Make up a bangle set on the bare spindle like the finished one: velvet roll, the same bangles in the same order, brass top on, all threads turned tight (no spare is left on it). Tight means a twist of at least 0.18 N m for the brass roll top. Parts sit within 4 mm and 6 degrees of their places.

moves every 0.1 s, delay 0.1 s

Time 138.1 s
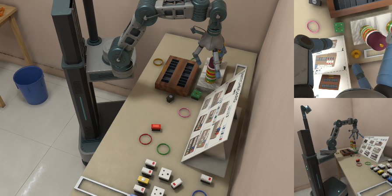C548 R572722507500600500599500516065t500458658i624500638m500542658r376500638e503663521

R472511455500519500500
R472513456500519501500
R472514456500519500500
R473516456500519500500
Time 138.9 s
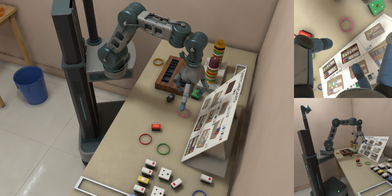C548 R548734470500600501592500460065t500458658i624500638m500542658r376500638e487662508

R474522459500519500500
R474523458500519500500
R474525458499519500500
R474526460499519500500e494513478
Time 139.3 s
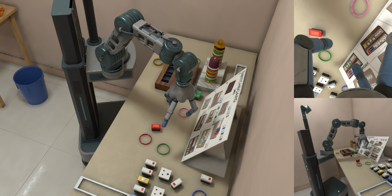C548 R536744452500600501577500436065t500458658i624500638m500542658r376500638e485665501

R475527461499518500500
R476529461499518500500
R478532464500517500500
R480533468500515500500
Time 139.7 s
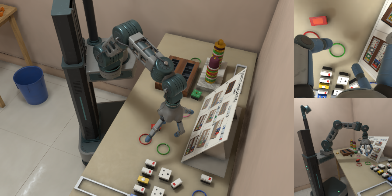C548 R525758434500600501555501416065t500458658i624500638m500542658r376500638e483672488

R486529477499509500500
R493523488
R497513496
hold
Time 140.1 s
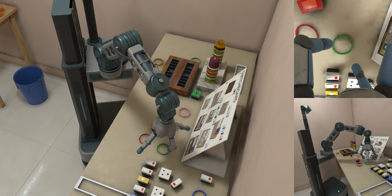C548 R520768427500600501548501412065t500458658i624500638m500542658r376500638e483677483

hold
hold
R501510501500501500500t500501500m500499500
R500520501t500503499i499500501m500495499r502500501
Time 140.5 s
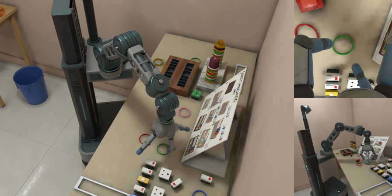C548 R520768427500600500548500412065t500458658i624500638m500542658r376500638e483677483

R500524502500501500500t500501500i500500499m500499500r500500499
R500521502m500499500r499500499
R500516501i501500499
R500512500500501500500t500505500m500495500
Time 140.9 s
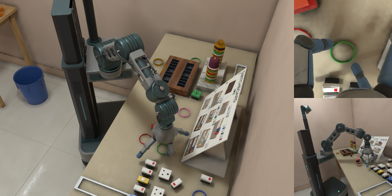C548 R520777428500600500547500411061t500459658i623500638m500540657r376500638e484680481

R500508500
R500506501t500505500
Rt500502499i498500502m500496499r503500502
R500506500i494500505r506500505
